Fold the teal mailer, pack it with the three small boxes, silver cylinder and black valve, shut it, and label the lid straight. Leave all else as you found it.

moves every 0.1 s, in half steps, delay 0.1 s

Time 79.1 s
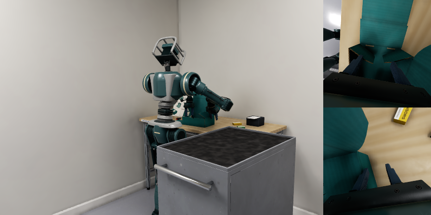C508 R623613840521591536569512429054e626568747 L568611877497600500573502569079e498541896

R512500497519488530500 L502518498
R516498496521488530514 L500520498
R512500497523492530500
R508498499525498530500
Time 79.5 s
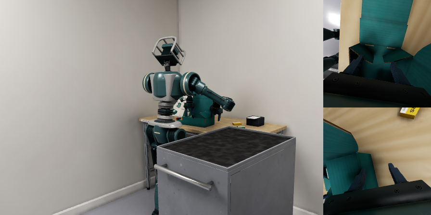C508 R625613839501587549570534437067e627566739 L568611877498600500573502568078e498541896

R504498500525502528500
R502496500525502528500
R496492504520500524500
R491488511516500521500
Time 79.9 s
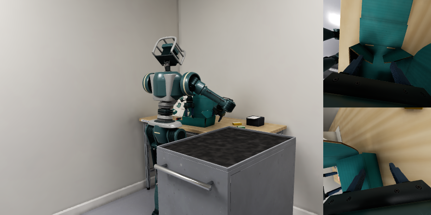C508 R625611839483574565559560447068e625567729 L568611877498600500573502568078e498541896

R487486515516500519500
R484486518516500517500
R472484525509500509500e499504510
R461482534502500504500
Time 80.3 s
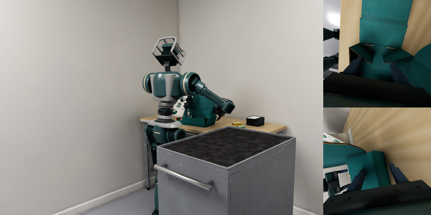C508 R621608843476565572552571453068e624569729 L568611877497600500573502568078e498541896

R461486536
R469496529
R478500522
R483502516
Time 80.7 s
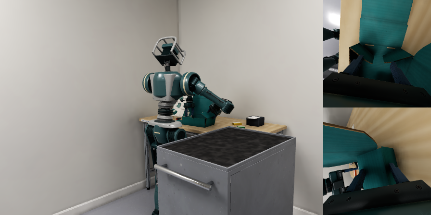C508 R615606848475565572552571453068e624570734 L568611877498600500573502568078e498541896

R491502509
R496502504
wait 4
R498500500
hold
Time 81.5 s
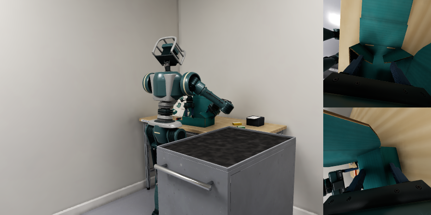C508 R613606850475565572552571453069e624571736 L568611877498600500573502568078e498541896

hold
hold
R498506504493500493500
R497510506486500485500
